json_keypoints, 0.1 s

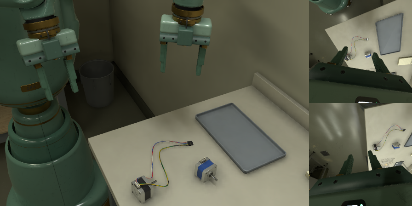R 472 49 234, 33 3 -94, -7 100 1, 45. L 502 329 230, 5 -8 -100, 52 85 -4, 74. Camera 1064 -27 661, -69 35 -63, 45 89 1
{"right": {"points": [432.5, 44.7, 347.2, 474.2, 16.5, 233.6, 469.8, 81.2, 234.4]}, "left": {"points": [495.5, 338.1, 349.2, 526.2, 368.6, 227.8, 477.2, 288.5, 231.7]}}

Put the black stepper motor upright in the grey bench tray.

{"right": {"points": [440.0, 59.2, 319.3, 493.4, 39.5, 210.4, 488.8, 92.1, 211.5]}, "left": {"points": [516.1, 325.2, 325.1, 551.9, 344.8, 204.1, 495.4, 278.7, 208.1]}}
